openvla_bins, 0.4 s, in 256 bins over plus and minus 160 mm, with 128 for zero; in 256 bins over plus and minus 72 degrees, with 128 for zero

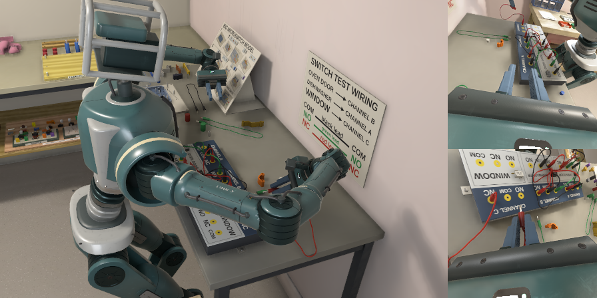R 151 115 1230, -64 38 67, -20 -92 34, 11. L -32 -198 1610, 16 82 -55, -98 8 -16, 27. Base. Camera 1750, 3 -82 -57

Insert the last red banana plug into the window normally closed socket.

93 119 109 173 93 80 1 128 128 128 128 128 128 62 128 128 128
